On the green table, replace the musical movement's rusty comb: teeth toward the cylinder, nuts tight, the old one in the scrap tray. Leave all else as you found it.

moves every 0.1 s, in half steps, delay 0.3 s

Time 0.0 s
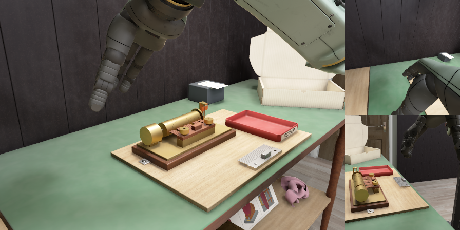C520 R473532358451587493487500599115t519487648i527625649m505626650r484626645e582520359

hold
Rm500498500
Ri497500500m500477498r500488501
Ri495500500m501448482r500451492
Ri493500499m502436455r502430465
Rm502455450r503441438
Rm502481465r503474446
Rm501496487r501495471
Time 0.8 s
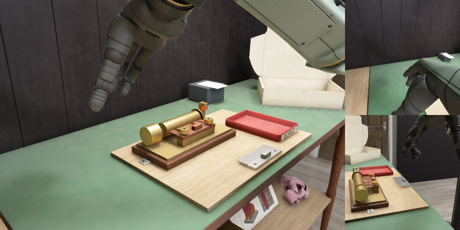C520 R473532358451587493487500599091t519487648i522623649m506571629r483575635e582520359

Rm500498492r500500491
Ri500501500m500500494
R508500513502500500500t500503501i500497500m500500496
R520500532508498499500t500507501i500493500
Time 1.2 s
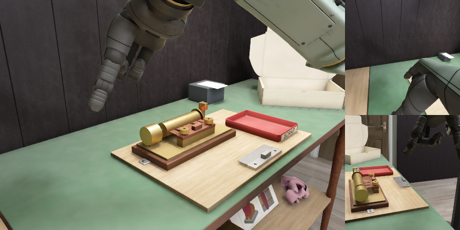C520 R473532358451587493487500599081t520487647i520621650m508553594r486548581e582520359

R534500554510498499500t500510501i500491500
R545500573510498499500t500511500i500491500
R550500587510500497500t500510500i500490500
R552500589510500497500t500510500i500490500
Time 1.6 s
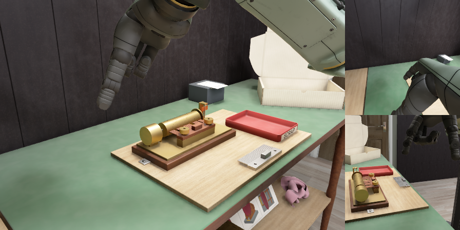C520 R477532365452587497485496599070t520494649i520613650m508553590r487548580e586523362

R552500589512498499500t500510500i500489500
R552500591512498499500t500511500i500490500
R554500590512500499500t500511500i500489500
R554502590510500499500t500510500i500489500
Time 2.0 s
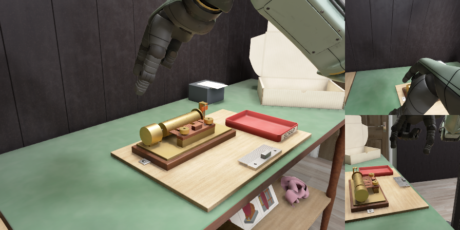C520 R488532384453588503484488598050t520507649i520601650m508553590r487548580e596530370

R552502591510500499500t500510500i500495500
R552502591512500499500t500510500i500495500
R554504588512498499500t500503499i500494499m500500499
R554506588512498499500t501515497i502480496m500500497r500501497
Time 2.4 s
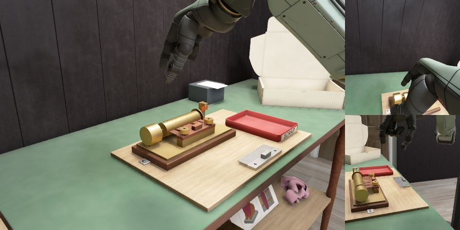C520 R500532405454588509483481597031t520520649i520588650m508553590r487548580e608535378

R554506590512500499500t499500500i500499500m500500501r500501500
R552508591512500499500t500500501i500502501m500500501r500500501
R552514589512500499500i498509502
R552518585510500499500
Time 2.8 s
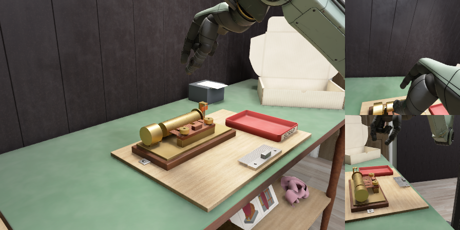C520 R512533425455588515481474595014t520531647i521576648m508552588r486549578e620539382

R547524577512500499500
R540530566512500501500i500501500
R527534545512498501500
R517536526512498499500
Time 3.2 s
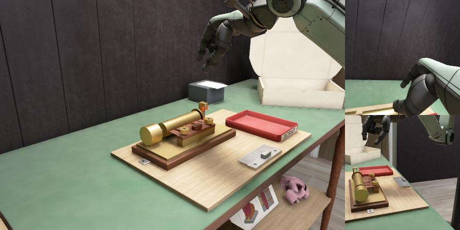C520 R523537444456587522480467592022t520527649i520584650m508553590r487548580e631540383

R507528511508500499500
R502512504
hold
hold
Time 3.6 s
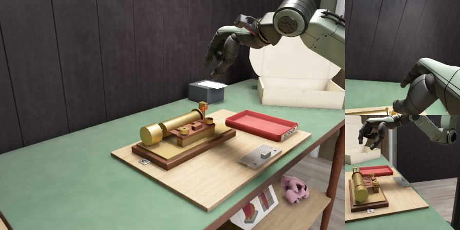C520 R528544451456585527478460589022t520527649i520584650m508553590r487548580e638540381

R500504498500500498500
R497522494492500487500
R493544489483500476500
R488564485481500470500
R490574483480500468500
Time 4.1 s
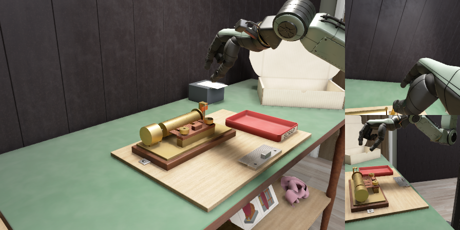C520 R528545451457586527478461589022t520527649i520584650m508553590r487548580e637540382

R492568483480500468500
R492554487481500470500
R493538493481500470500
R493526495481500470500
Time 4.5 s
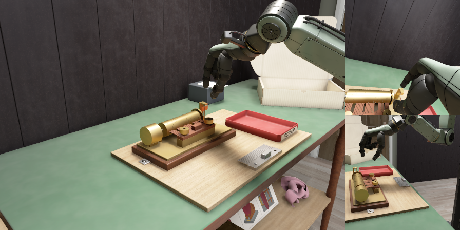C520 R527558448475595516472477593022t520527649i520584650m508553590r487548580e630540384

R496512498488500481500
R498504500
hold
hold
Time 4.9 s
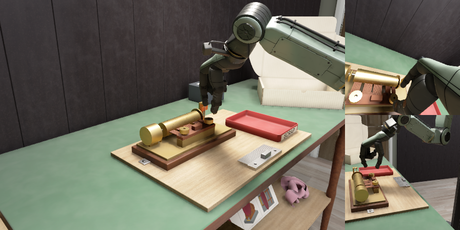C520 R526568445499600500469499595022t520527649i520584650m508553590r487548580e617538389

R500498500
hold
R500508502
R500522504
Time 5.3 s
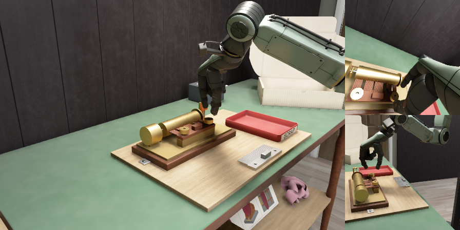C520 R526568445500600500469500595022t520527649i520584650m508553590r487548580e616537389

R501532506
R500534504
R500530502
R500524500
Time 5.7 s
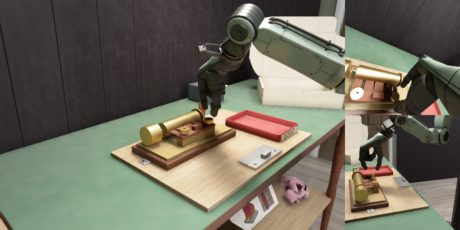C520 R526571445500600500469500595022t520527649i520584650m508553590r487548580e617538389

R500514500
R500506500
hold
hold
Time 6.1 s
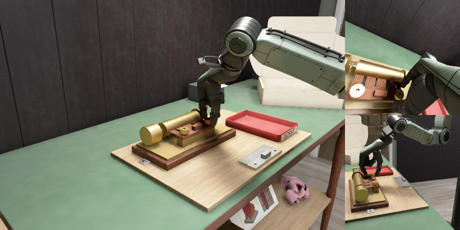C520 R526577446500600500469500595022t520527649i520584650m508553590r487548580e618538389

R500500498t500504500i500496500
Rt500506500i501495500
Ri500495500
R502500500t499505500i500495500
Rt499504500i500495500
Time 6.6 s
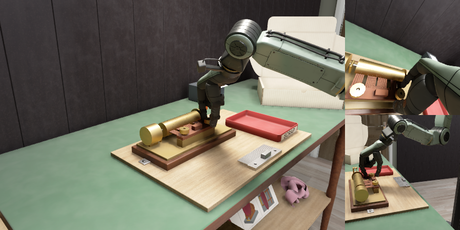C520 R526577446500600500469500595019t520529649i520583650m508552589r487548580e618538388

Rt500504500i501494500
Rt500499500i501494500
Rt501506498i501494498
Rt502518495i503483494m500500497r500500497
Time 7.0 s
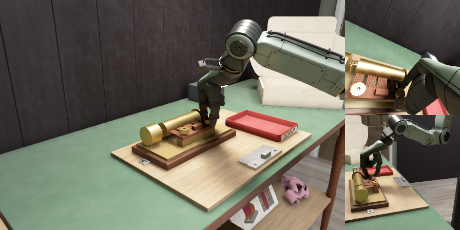C520 R526577446500600500469500595011t519534649i521577650m508552589r487548580e619538388

Rt503530490i505473489m500500496r500500496
R500498500500486500500t503532489i505471488
R498498500500460500500t503531488i504470487m500500496r500500497
R498500500500442500500m500500496r500500497
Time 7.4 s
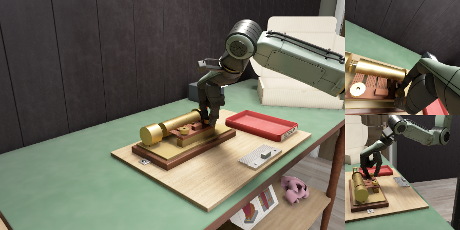C520 R526578446500600500469500595008t520536648i522574650m508553587r487549577e619538388

R500498500500436500500m500500496r500500497
R500498500500438500500t505530488m500500496r500501497
R500500500500440502500t505530489m500500496r500501497
R500500500498440502500
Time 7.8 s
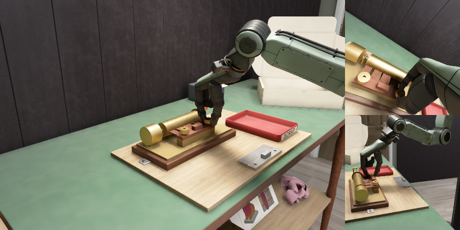C520 R526578446501600500436500577007t519538648i523574650m508553582r487549573e624539388

R500498500498440500500m500501497r500501497
R500500500500438500500
R500500500500438500500
R502498500500448500500m500501499r500501498
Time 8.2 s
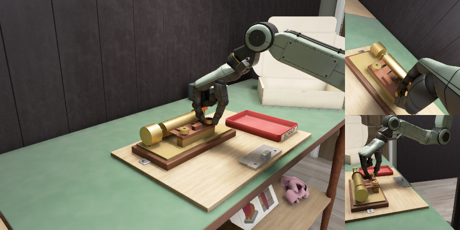C520 R526578446500600500409500541007t519537648i523574650m508553578r487550570e625539391

R502498500500472500500
hold
hold
Rt504526491i503474490
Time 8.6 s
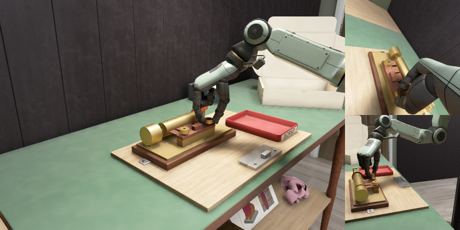C520 R526578446500600501400500506008t520537648i523574650m508554576r486551567e622538395

R502500500t502511497i501489497
Rt500499500i501500500
Ri500501500
Rt500499500
R504500496t500499500
R518500478t500498500i500501500
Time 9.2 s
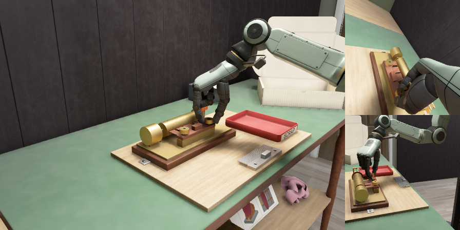C520 R526577446500600500400500506010t520536648i523576651m508555576r486551567e622538395

R536500462t500495500i499503499m500499503r500499503
R553502474t500496500i499501498m500498508r500499506
R559502501i498498498m500498509r500498509
R540500534m500499508r500498508
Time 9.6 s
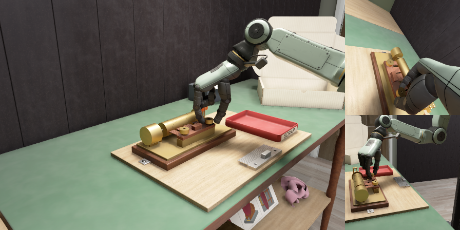C520 R528577443500600501400500506015t519534648i522582651m508555576r486551567e626539392

R512500555i498498499m500500505r500499506
R478502551500500498500i498500500
R451502530m500500502
R445500494i498503501m500500502r500500501
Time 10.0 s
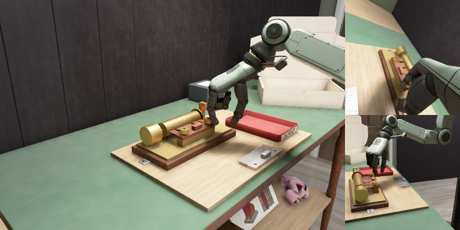C520 R538577443499600501400499506016t519531648i521580649m508552585r487549576e630540389

R456500463i498505501
R488500447i498504501
R524500447
R549500472i499498500
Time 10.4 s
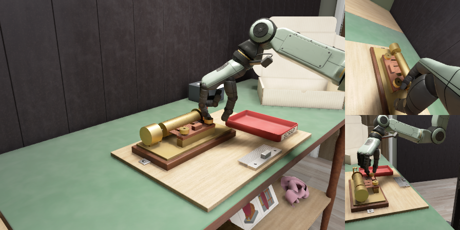C520 R530578450500600500400500506015t519531648i520579649m508552589r487549579e623538396

R557502504i500494499
R540502536i500492499
R513500559i499492499
R478500553i499498500
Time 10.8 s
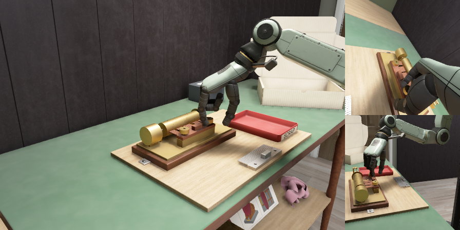C520 R534577440500600500400500505020t519531648i519588651m508552590r487549580e629540389

R451502530
R447502494i498503500
R458500465500500500500i498506501
R488500445i498506501
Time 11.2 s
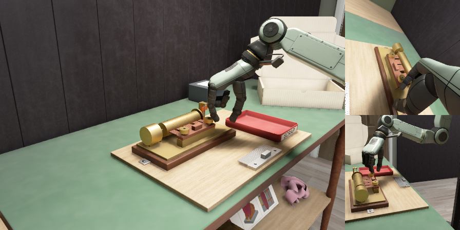C520 R535577450500600500400500506013t519531648i521575649m508552590r487549580e624538395

R522500443i499501500
R547500469
R557502504i500495499
R542502535i500493498
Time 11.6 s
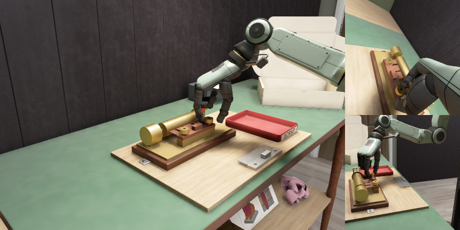C520 R529577443500600500400500506019t519531648i519586651m508552590r487549580e625539392

R515500559
R478500551i498499499
R449502530i498502501
R441500495i498504501
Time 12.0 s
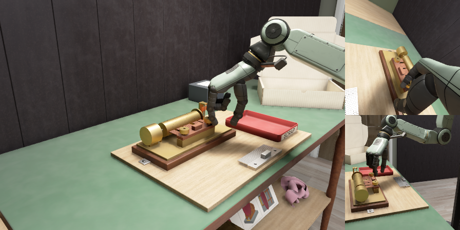C520 R538577444499600500400499505015t519531648i521578649m508552590r487549580e628539391

R448496468i497506502
R468496467i498505501
Ri498502500
Ri500500499
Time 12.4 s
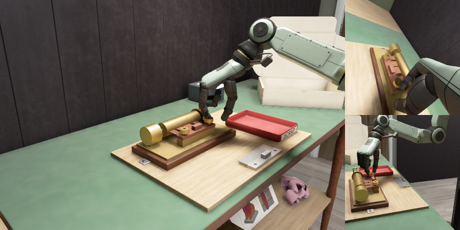C520 R529577449500600500400500506016t519531648i520580650m508552590r487549580e621538396

hold
Ri500499500
hold
R511500487
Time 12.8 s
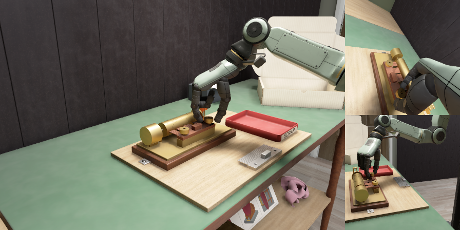C520 R526577445500600500400500506016t519531648i520581650m508552590r487549580e621538396

R528500465
R544500465
R555500488
R549500521i501495499
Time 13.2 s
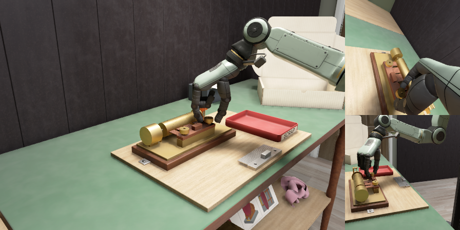C520 R528577444500600500400500506017t519531648i520582650m508552590r487549580e624539393

R527500547i500495499
R494500555
R461502543
R447500512
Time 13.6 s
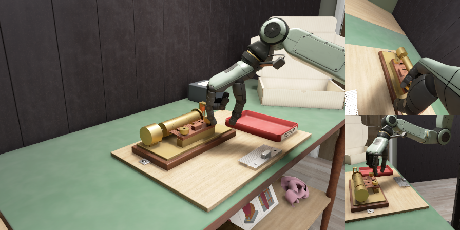C520 R538577443500600500400500505016t519531648i521580650m508552590r487549580e629539390

R449500478i498507501
R471500453i498508501
R503502435i499506501
R535502452
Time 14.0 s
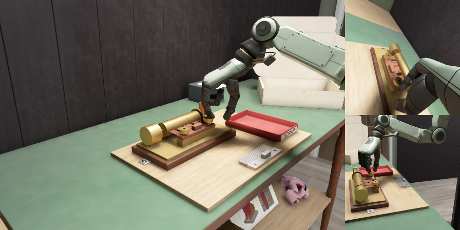C520 R531576450500600500400500506013t519531648i521575649m508552590r487549580e622538396

R555500488i500497500
R549498525i500497500
R524500550i500496499
R492502553
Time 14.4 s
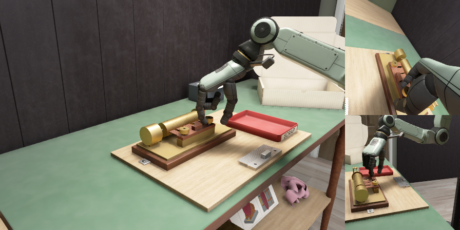C520 R533576440500600500400500506018t519531648i520585650m508552590r487549580e629540390

R460502541i499501500
R445500510i499503501
R441496478i499505501
R458496467i499503500
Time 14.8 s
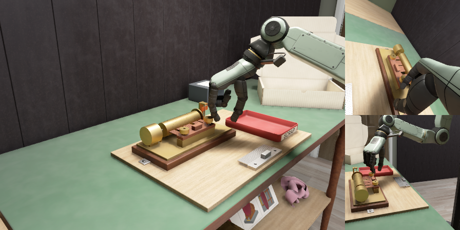C520 R536576449500600500400500506014t519531648i521576649m508552590r487549580e625538394

R482498480
Ri500500501
Ri500499500
hold
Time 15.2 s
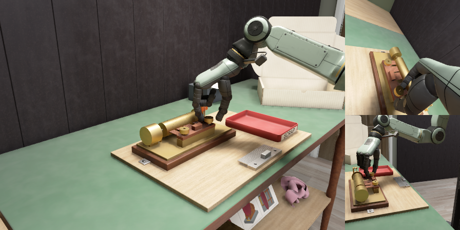C520 R526576445501600500400501505017t519531648i520582650m508552590r487549580e621538396

hold
Rt500501500i500498500
R500498498t500504500i500495500
R500500498
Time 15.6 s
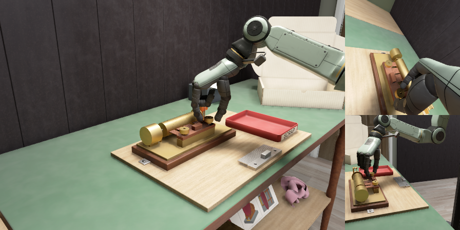C520 R526576446500600500400500506016t519531648i520581650m508552590r487549580e621538396

Rt500504500i501495500
Rt500501500i500498500
Rt501504499i501495499m500500499r500500499
Rt501508498i501491497m500499496r500500496
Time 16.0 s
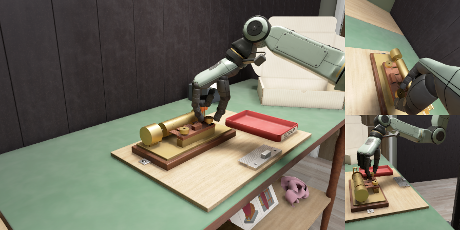C520 R526576445500600500400500506012t519534649i520577650m508552590r487549580e621538396

Rt501509498i502490497
R500500500t501510497i502490497m500500496r500500496
R500496500t500509498i501492498m500500496r500500497
R500492500t500505499i500495499m500500496r500500497
Rt500504499i500496499m500500496r500501497
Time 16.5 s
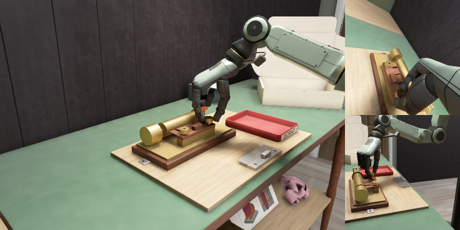C520 R526576445500600500400500506010t520535648i521575650m508551586r487549576e621538396

Rm500501497
Rr500501499
Rm500501500
R500498500
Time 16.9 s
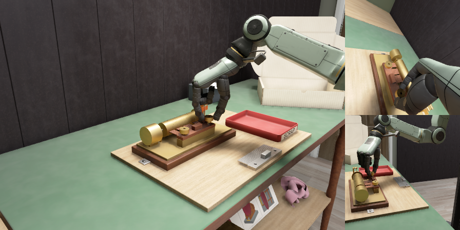C520 R526575445500600500400500506010t519534648i521576650m508552582r487549572e621538396

R500492500
R500486500
R504478504
R511474509500498500500
R529480523
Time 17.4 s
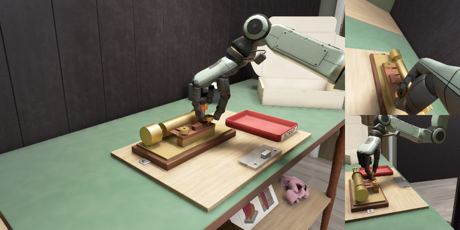C520 R526574445500600500400500506011t519534648i521576650m508553580r487550571e621538396

R544492535500496500500
R551514539
R546534535500496498500
R529546521500496498500t501505499
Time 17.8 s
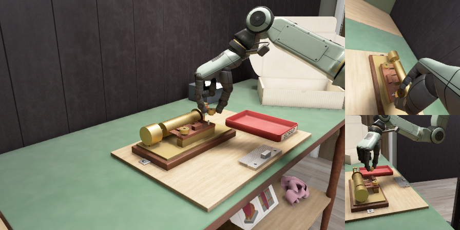C520 R530570449500600500400500504011t519534648i521576650m508553580r487550571e622538397

R509550507i501494499
R502544500500498500500t501507499m500500499r500501499
R500530500i501493498m500500498r500501498
R500520500t501506499i501494498m500501497r500501498
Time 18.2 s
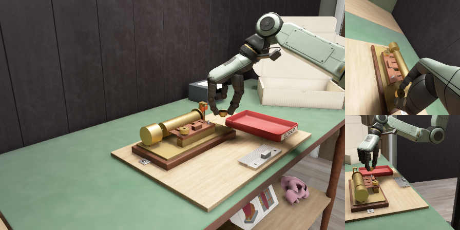C520 R538577455500600500400500501011t520534648i521576650m508553580r487550571e625538397

R500514500t500504499i500495499m500500499r500500499
R500508500i500496499m500500501r500499501
Rm500499502
Rm500500502r500500502
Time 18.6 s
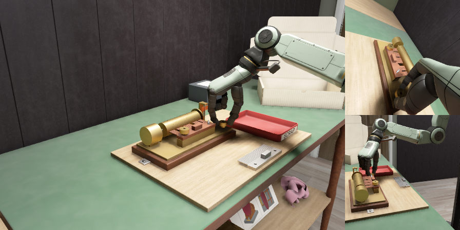C520 R538584455500600500400500501011t520535649i521576650m508554578r486551570e625538396

hold
Rt500503499i500496499
Rt500501500i500499500r500500499
R500500500t500499500i500501500m500500499
hold
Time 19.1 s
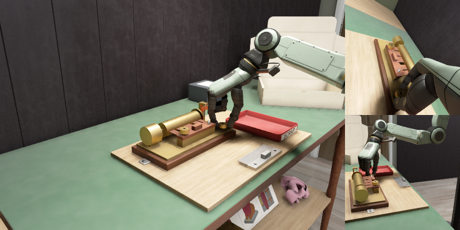C520 R538584455500600500400500501011t520534648i521576650m508553580r486551572e625538396

Rt500499500i500501500
Rt500499500i500501500
R500494500t500497500i499503500
R500472500t500495500i499506500m500500502r500499503
R500452500500502500500t500497500i499505500m500498505r500498506
R498444498500514500500m500498505r500499506
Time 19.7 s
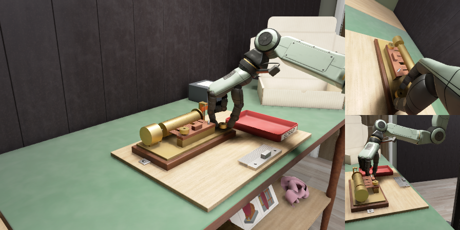C520 R538584455500600500400500501014t520533649i521578650m509553579r487550571e625538396

R493448493500528500500m500498505r500499505
R484456484500534498500m500500503r500500503
R475464477500536500500m499500503r500500502
R469476471500538500500
